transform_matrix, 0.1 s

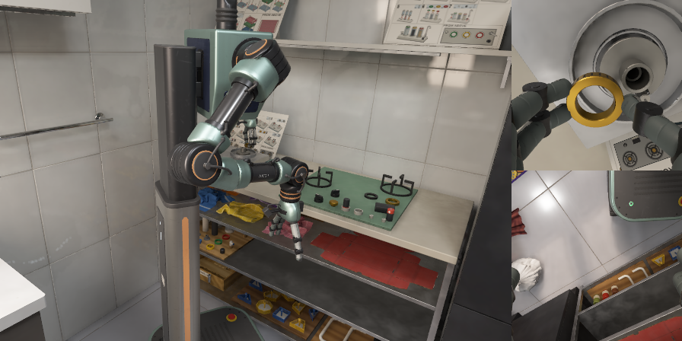R 152 -275 868, 1 0 -100, 0 100 0, 126, tips 0 -75 146, 12 74 147, -12 74 147. L 407 573 929, 0 0 -100, 1 100 0, 39, tips 0 28 145, 12 -28 146, -12 -28 146. Base. Camera -363 -1084 1446, 42 84 -34, 90 -43 5
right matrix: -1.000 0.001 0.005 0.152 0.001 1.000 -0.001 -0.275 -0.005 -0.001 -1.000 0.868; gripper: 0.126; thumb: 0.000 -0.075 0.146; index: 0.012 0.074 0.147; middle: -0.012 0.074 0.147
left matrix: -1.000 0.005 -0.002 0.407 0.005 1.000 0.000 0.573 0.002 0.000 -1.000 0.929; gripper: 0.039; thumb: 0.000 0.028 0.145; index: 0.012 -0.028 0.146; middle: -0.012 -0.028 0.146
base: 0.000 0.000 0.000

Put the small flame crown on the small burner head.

right matrix: -1.000 0.001 0.004 0.152 0.001 1.000 0.000 -0.275 -0.004 0.000 -1.000 0.868
left matrix: -1.000 0.005 -0.002 0.397 0.005 1.000 0.003 0.607 0.002 0.003 -1.000 0.923; gripper: 0.025; thumb: 0.000 0.015 0.142; index: 0.012 -0.017 0.144; middle: -0.012 -0.019 0.144
